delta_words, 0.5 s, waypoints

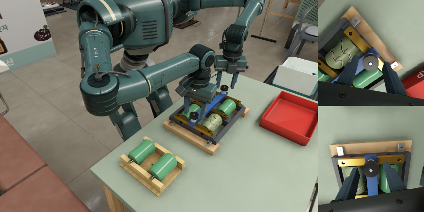R 119 488 574, 0 100 0, -86 0 51, 47. L 265 487 744, 0 100 0, 100 0 -8, 46. Base. Camera 600, 0 62 78, 100 1 0

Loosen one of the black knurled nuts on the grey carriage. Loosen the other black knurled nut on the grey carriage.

R down 8 cw 9 L left 1 down 10 cw 10 B500500500
